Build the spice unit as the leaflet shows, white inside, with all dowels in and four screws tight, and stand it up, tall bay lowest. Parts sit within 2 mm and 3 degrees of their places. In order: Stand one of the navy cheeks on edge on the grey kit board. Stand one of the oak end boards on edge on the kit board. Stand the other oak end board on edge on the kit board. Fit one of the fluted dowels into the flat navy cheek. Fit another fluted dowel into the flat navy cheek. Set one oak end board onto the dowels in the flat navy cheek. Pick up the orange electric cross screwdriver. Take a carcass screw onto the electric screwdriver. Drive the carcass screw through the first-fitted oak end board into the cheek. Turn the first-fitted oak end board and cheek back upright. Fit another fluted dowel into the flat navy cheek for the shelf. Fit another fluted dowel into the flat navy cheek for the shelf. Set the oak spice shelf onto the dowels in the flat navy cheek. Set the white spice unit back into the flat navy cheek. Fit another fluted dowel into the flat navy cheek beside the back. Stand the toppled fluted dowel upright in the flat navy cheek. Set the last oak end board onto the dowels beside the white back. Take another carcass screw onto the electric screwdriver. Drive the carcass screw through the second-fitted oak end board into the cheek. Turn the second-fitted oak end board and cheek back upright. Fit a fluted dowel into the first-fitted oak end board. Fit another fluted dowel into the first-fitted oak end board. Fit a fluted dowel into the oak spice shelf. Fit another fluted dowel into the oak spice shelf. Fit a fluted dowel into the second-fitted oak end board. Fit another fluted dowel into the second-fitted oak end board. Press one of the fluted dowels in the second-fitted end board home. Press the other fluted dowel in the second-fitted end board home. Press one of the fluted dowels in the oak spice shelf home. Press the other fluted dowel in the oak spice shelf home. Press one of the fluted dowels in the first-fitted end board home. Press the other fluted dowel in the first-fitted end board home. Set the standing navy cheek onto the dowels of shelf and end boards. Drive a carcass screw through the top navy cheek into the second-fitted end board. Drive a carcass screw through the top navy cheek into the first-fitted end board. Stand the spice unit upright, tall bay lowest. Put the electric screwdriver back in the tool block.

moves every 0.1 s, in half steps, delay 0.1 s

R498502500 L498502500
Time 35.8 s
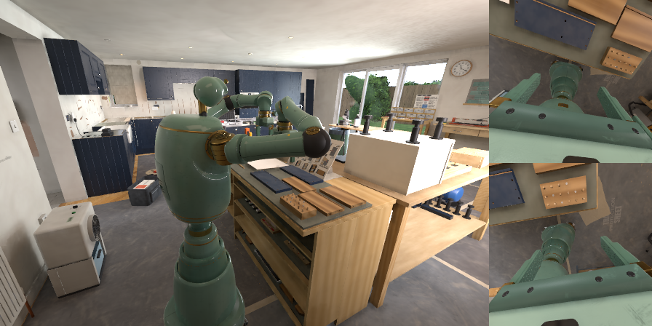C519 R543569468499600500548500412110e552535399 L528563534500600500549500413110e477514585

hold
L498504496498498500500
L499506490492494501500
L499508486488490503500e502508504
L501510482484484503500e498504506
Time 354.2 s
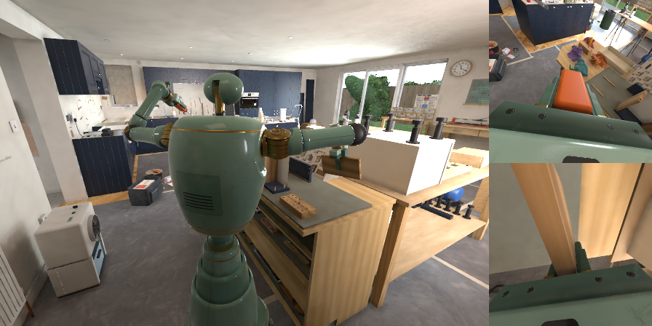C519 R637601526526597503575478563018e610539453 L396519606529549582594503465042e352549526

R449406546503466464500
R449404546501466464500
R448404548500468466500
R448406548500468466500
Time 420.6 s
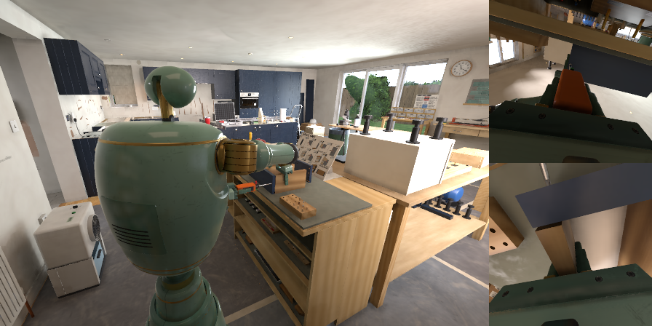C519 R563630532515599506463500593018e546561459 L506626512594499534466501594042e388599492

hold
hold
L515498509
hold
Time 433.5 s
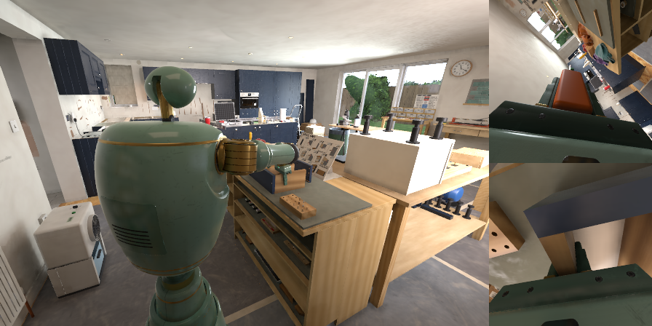C519 R561630532515599506463500593018e546561459 L443587579547503588430563534042e352582499

L372408553481462457500
L367408541481462453500
L366410529482460449500
L363412514482460443500
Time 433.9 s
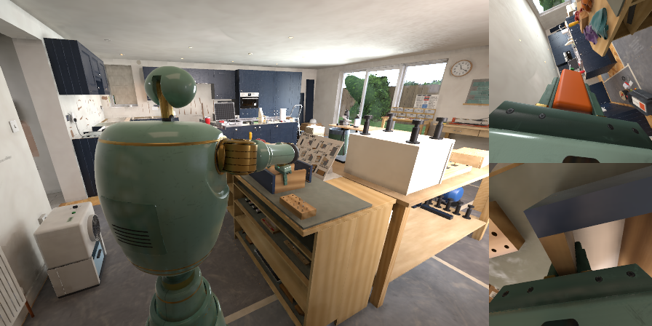C519 R561631532515599506463500593018e546560459 L419569591524507597446584508042e344574499

L362412500482462439500
L361414484481462432500e461464487
L364418466481462424500e457460483
L371422447482464418500
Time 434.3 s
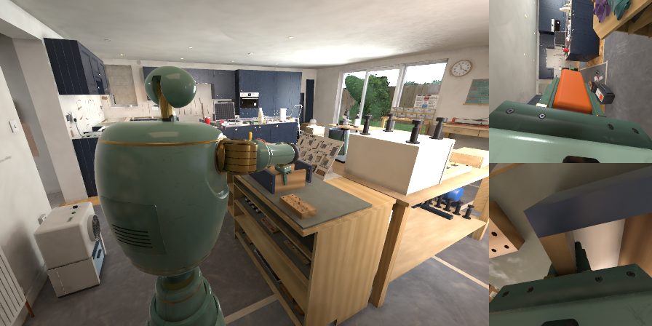C519 R561631532515599506463500593018e546561459 L385547593498519598496598481042e336568496

L381430429480468412500
L392434408477472402500
L411442395477478400500
L441456406482486418500
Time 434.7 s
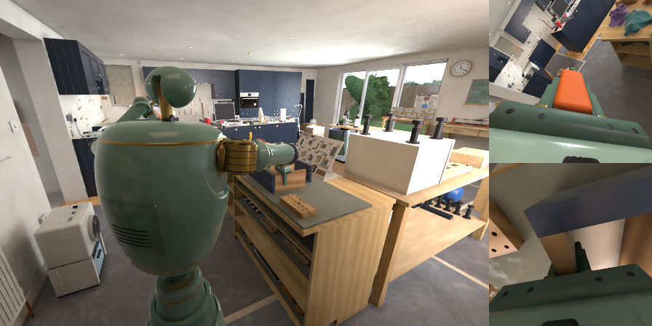C519 R561630532515599506463500593018e546560459 L359532578494538592561574473042e325559489

L467472425486492439500
L480482436490496449500
L482482439489496451500e457468429
L486480439489498453500e475488452
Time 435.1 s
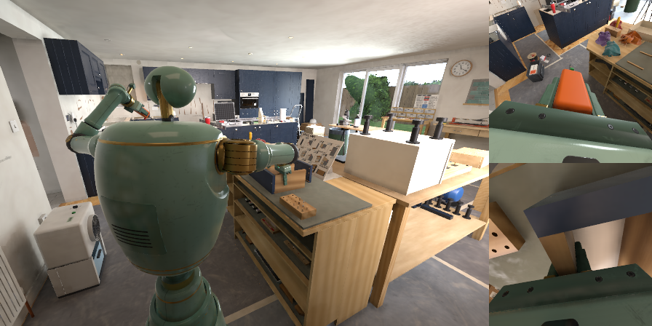C519 R561631532515599506463500593018e546560459 L350524561510548587591531473042e313551475

L492484445491500459500
L495492464494500473500
L495500486
L498502496500500498500
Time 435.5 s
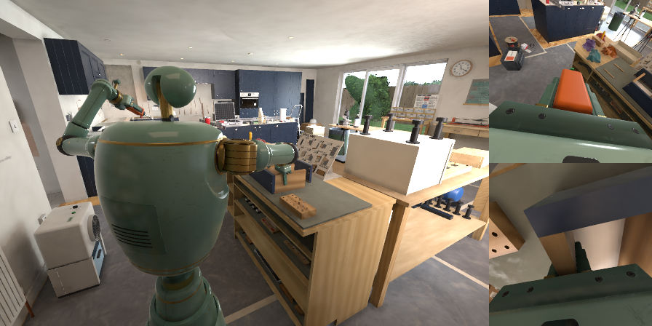C519 R561631532515599506463500593018e546561459 L349520550523548584596503472042e310552470

hold
hold
hold
R496496498502502496500
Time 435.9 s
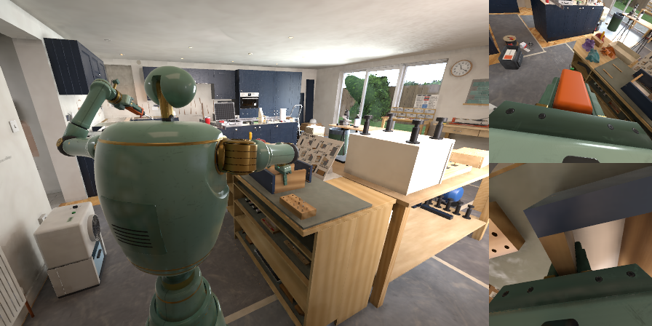C519 R561631532515599506463500593018e546561459 L348520549523548584596502472042e310553470

R488492493503500490500
R481486491507500482500 L498502498
R477480490510498475500
R473478488512496471500
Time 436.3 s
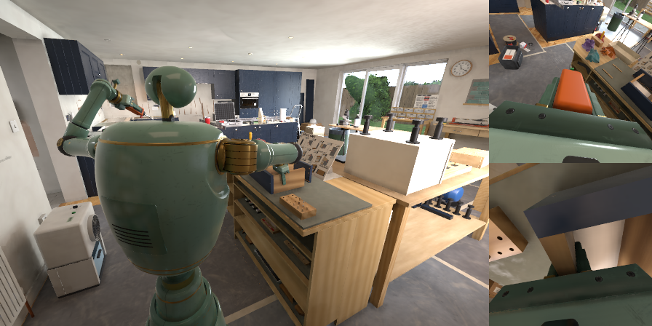C519 R558629531523597508465500594018e549559456 L349520550523548584596502472042e310553470

R473478488512494469500
R475480490512492467500
R479482490512492469500
R484484493512492469500
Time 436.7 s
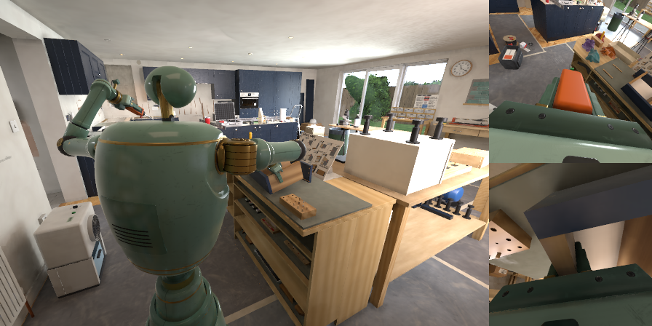C519 R554624529546587517466500594018e552556454 L348520550523548584596502472042e310553470

R490486495512492469500
R498486500515492465500
R504488500517494463500
R506490500517496463500
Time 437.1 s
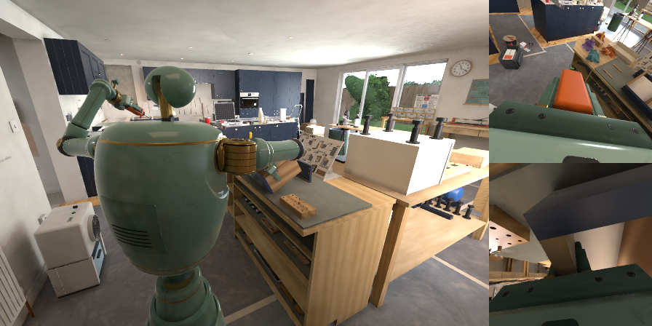C519 R552621529563573525463500593018e550555456 L348520550523548584596502472042e310553470

R510492501517498463500
R516494503517500461500
R518498503517504463500
R520502503519506461500e471522520
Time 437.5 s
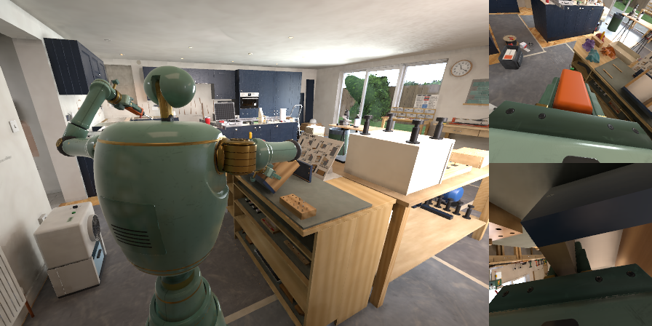C519 R552618529577554534459500591017e548557457 L348520549523548584596502472042e310553470

R522506504519508461500
R528510506519508457500
R528516506519508461500
R528520504519508461500
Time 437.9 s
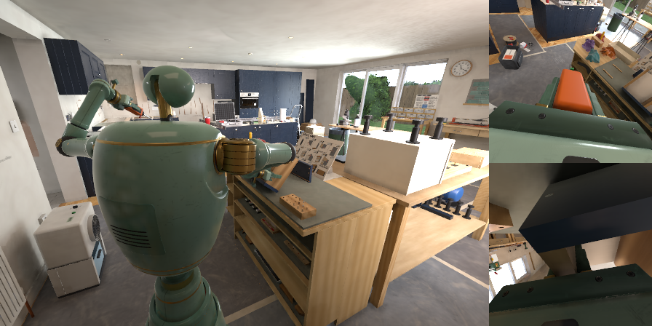C519 R553616530587531539459500591018e544561460 L347520549524548584596502472042e310553470

R532526504519508461500
R536530505517508465500
R536534505514508469500
R534536502512506475500
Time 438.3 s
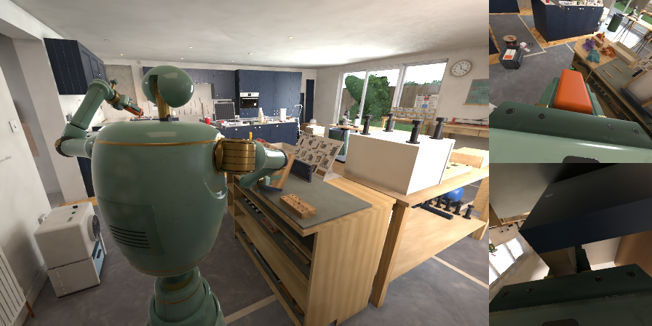C519 R554616531591503541458500591018e537569463 L347520549524548584596502472042e310553470

R532536500509508483500
R532536500507508488500
R532536498504510494500
R530534498504510498500
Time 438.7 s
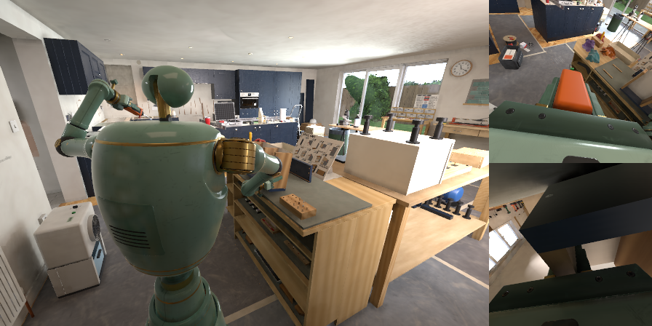C519 R555618532590486542458500591018e531576463 L347520549524548584596502472042e310553470

R528532496502510502500
hold
R526526496
hold
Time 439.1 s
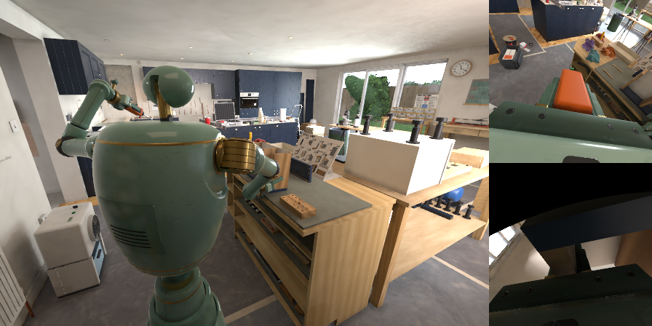C519 R556619532589479541458500591017e528579463 L347520549524548584596502472042e310553470

hold
R519524493499510508500
R517524493500510506500
R515524493502510504500
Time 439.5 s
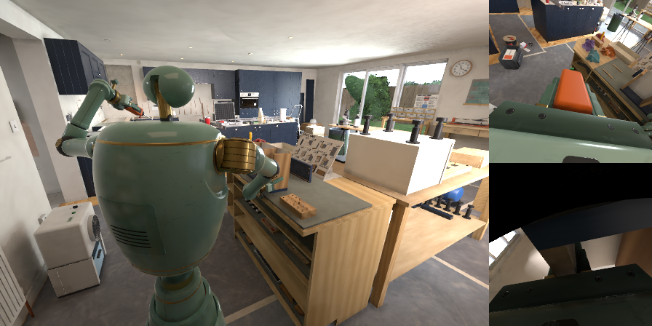C519 R556619532589479541458500591018e528579463 L347520549524548584596502472042e310553470

R513524491502510502500e486522495
R515524493502510502500e486522493
R517522493502510504500
hold
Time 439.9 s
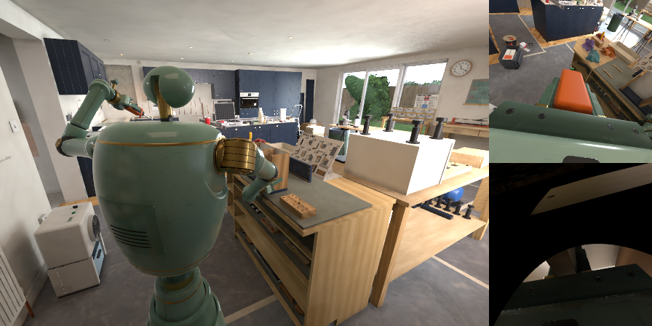C519 R555620531588475541458500591018e526583462 L347520549524548584596502472042e310553470

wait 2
R517520493
R515518493
R513516493
R511514491
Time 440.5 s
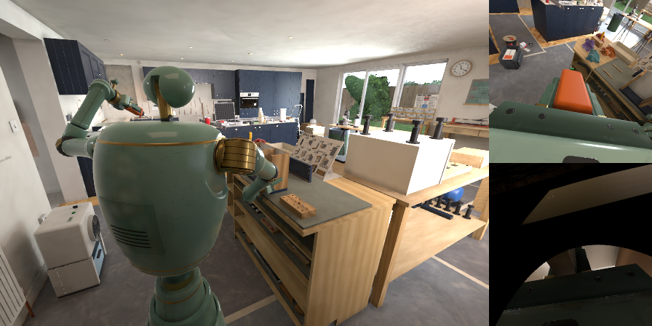C519 R555620531588475541458500591018e527583462 L348520549524548584596502472042e310553470

hold
R509512491
hold
R509512491500510504532
hold
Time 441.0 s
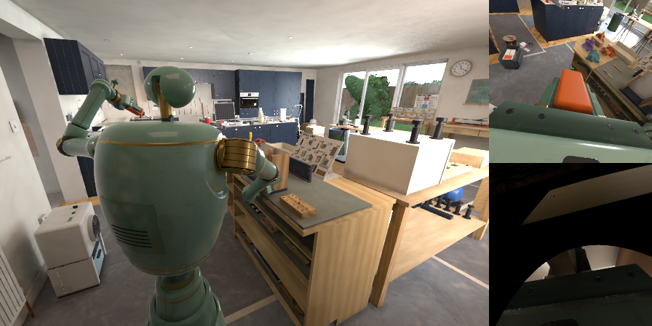C519 R555620531588475541458500591018e527583462 L348520550524548584596502472042e310553470

hold
hold
R500504498502502502500
hold
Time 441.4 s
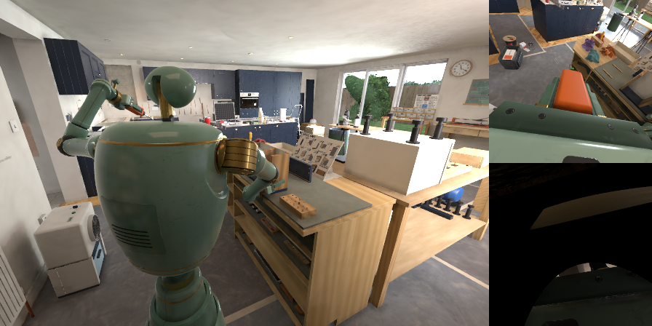C519 R556621530590476538461500592050e526583462 L348520550523548584596502472042e310553470

R502502498
R502488498
R500468498
R502442496
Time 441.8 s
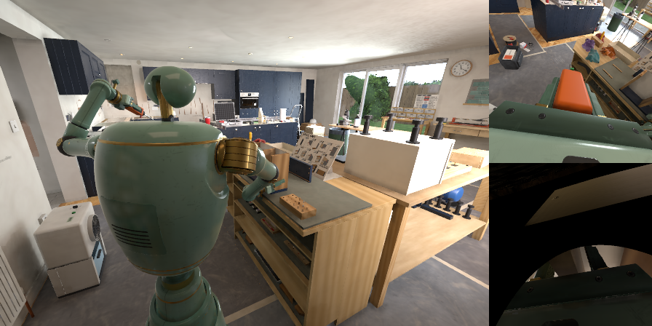C519 R556620530590477538461499592050e527582462 L348520550523548584596502472042e310553470

R504420496
R504402498e555442494
R504394498e549440493
R504392498e545442489
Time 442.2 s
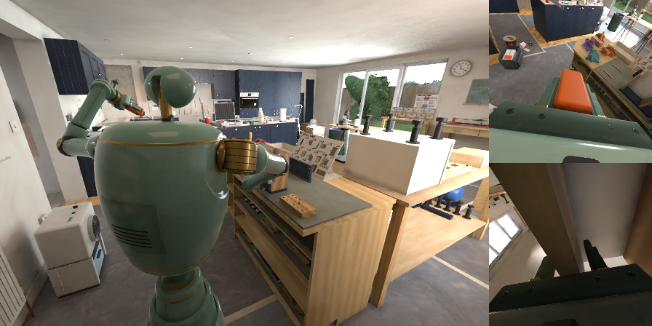C519 R557603530590477538461499592050e538573460 L348520550523548584596502472042e310553470

R504394498e537446489
R506394496500502500500e531448490
R509400493504506502500e527458486
R518418477513514511500
